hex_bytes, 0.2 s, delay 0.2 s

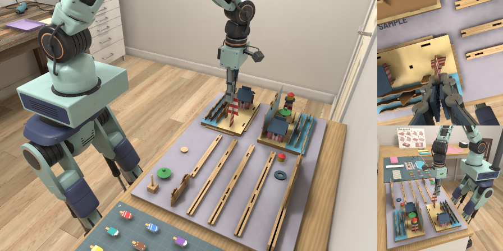R 144 519 858, 0 100 0, -46 0 -89, 2. Base. Camera 662, 0 60 80, 100 -1 0

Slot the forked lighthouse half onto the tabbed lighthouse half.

800802847800800800FFF800800800
